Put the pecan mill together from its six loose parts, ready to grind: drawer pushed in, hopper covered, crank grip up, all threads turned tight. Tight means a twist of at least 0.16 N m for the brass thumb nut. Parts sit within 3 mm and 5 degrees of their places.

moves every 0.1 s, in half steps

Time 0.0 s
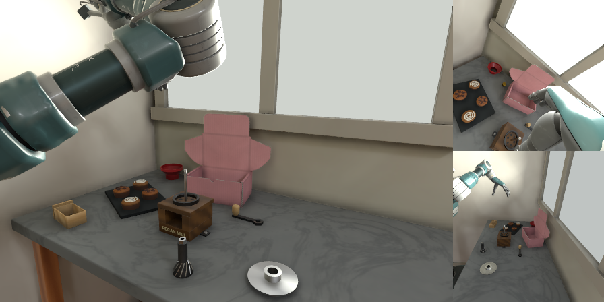C513 R442498436500600499545501589096t515488623i521606624m504606625r487607622l472604602e485479357

R497500499
R503506489500506500500t500506501i500494501m500494500r500494500l500496502
R512518475500516500500t500511501i500489501m500488500r500488500l500491504
R524530460500526500500t500512501i500488501m500488500r500488500
R530540450500534500500t500513500i500488500m500488500r500488500
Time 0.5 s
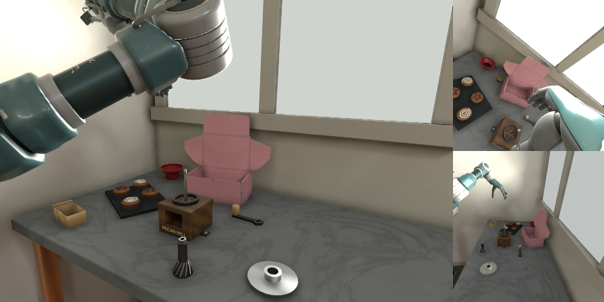C513 R446503430499600499557501582079t515500624i521593626m504594625r488594622l472596606e487480353

R534546445500538500500t500512500i500489500m500488500r500488500l501495503
R533548443499538498500t500512500i500489500m500488500r500488500l501490503e517502452
R533548443499538498500t500511500i500490500m500488500r500489500l500488502e514494447
R532548442500538500500t500510500i500496500m500498500r500495500l500491501e509490445
R531550444500538500500t500499500i500499500m500499500l500498500e507490446
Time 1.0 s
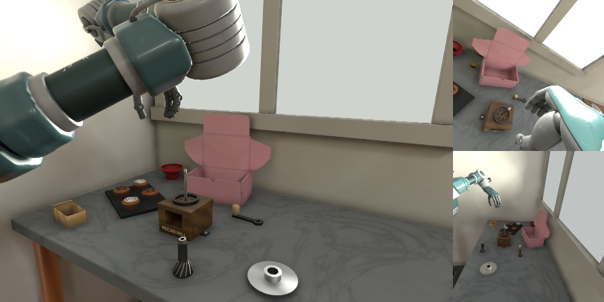C513 R456516416499600500581500558048t515517624i521579626m504580625r488579622l472583609e491480341

R532552446500538500500t500498500i500499500m500499500r500498500l500496500e505492450
R532552446499538498500t501511498i500491499m500494499e504494457
R531552444499538498500t500502500i500498500m500497500l500497500e504498461
R528554446500538500500t500509499i500495499m500497499e503500464
R529556448500538500500t499495500i500503500m500501500e503502467
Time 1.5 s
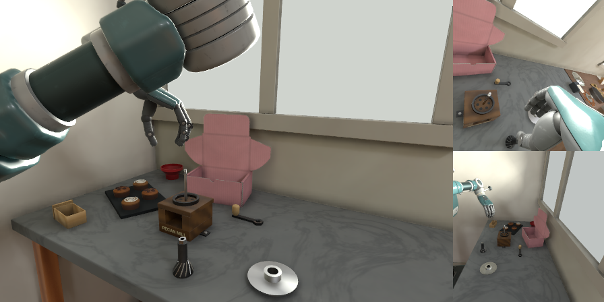C513 R464528403500600500595500531040t515520624i521575625m504576625r488577622l472579609e492479330

R528558451498538501500t500496500e507512476
R528558451497538499500e513522482
R525562454499538498500e516530487
R524564455500540500500e515532490
R521568459500540500500e515532494
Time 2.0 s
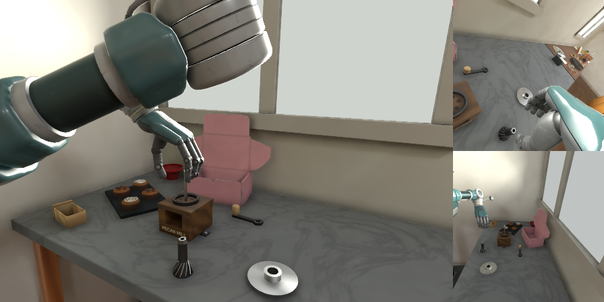C513 R473546390499600500600501492045t515517624i521577625m504577625r488577622l472579609e495484326

R519572463499538498500
R514576472499538498500
R511578478500538500500
R508574485500536500500
R503566489500532500500
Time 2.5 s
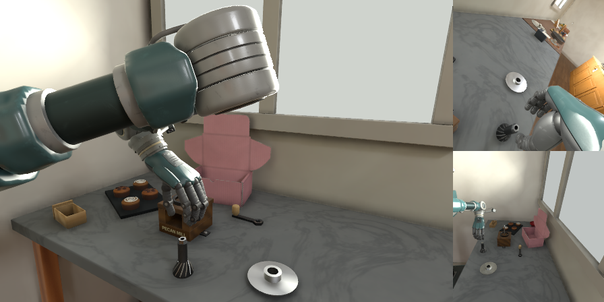C513 R477565383500600500592500460045t515517624i521577625m504577625r488577622l472579609e498492330

R499544494500522500500e501512522
R496518497
hold
R497498499
Rr500499500l500499500
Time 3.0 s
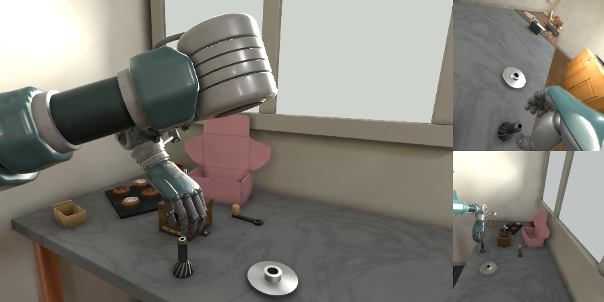C513 R477570383500600500589500454045t515517624i521577625m504577625r488577622l472579609e498493332

R496510500t500505500i500495500m500496500r500495500l500494500
R490528499r500495500
R489544497m500496500r500495500l500495500
R494554497t500503500i500496500m500496500r500495500l500495500
R496552497t500503500i500496500m500496500r500495500l500495500
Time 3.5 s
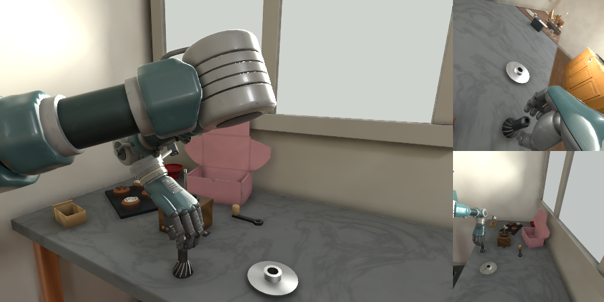C513 R476579383500600500589500454034t515522624i521570625m504571625r488570622l472571609e499497336

R496542497t500503500i500496500m500496500r500495500l500495500
R496526500t500503500i500496500m500496500r500495500l500495500
R497510499t500503500i500496500m500496500r500495500l500495500
Rt500504500i500496500m500496500r500495500l500495500
Ri500496500m500496500r500495500l500495500
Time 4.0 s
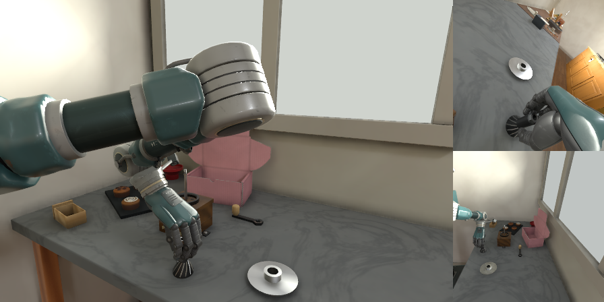C513 R476584382500600500589500454023t516527624i521564625m504565625r488562622l472563609e499500338

Rt499504500i500496500m500496500r500494500l500495500
Rt499504500i500495500m500496500r500494500l501495500
Rt500504500i500501500m500496500r500494500l501495500
Rt500504500i500502500m500496500r500494500l500495500
Rt500501500i500498500m500501500r500500499l500498500
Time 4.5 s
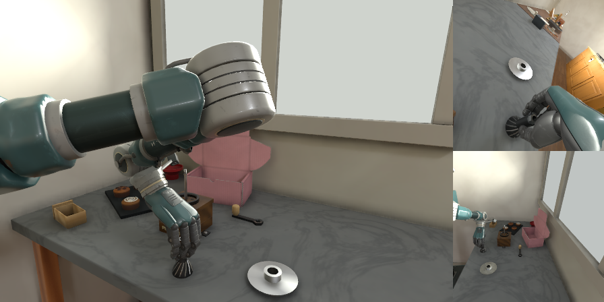C513 R476584382500600500589500454016t515531624i521563626m504560625r488553622l472555609e499499338

Rt501505498i500494499m500500499l500501500
Rt501510497i500492498m500498499r500503500
Rt501507498i500495498l500502500
Rt500505499i499497499
R495498498t500507498i499496499
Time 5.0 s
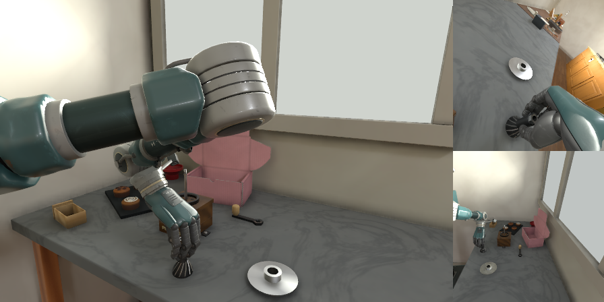C513 R476584383500600500589500454014t515532624i521561625m504560625r488556622l472557609e499499338

Rt501508498m500498499
hold
Rt501509498i500494499m500497499r500499500l500499500
Rt500509498i500494498
R497492499
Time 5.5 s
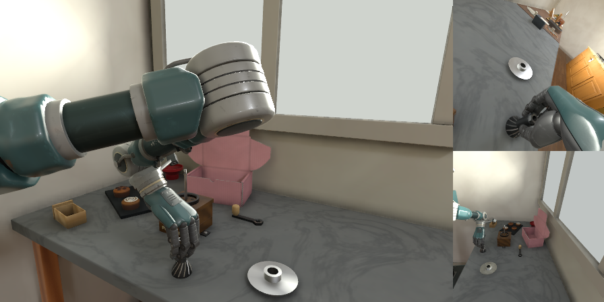C513 R475584382500600500589500454013t515532624i521560626m504560625r488555622l472557609e499499338

R497468499500498500500
R496440502500496500500e495472478
R497412506500494500500e493460470
R496396514500492500500e489456472
R495392525500490500500t501511497i499493498m501496498e487456480
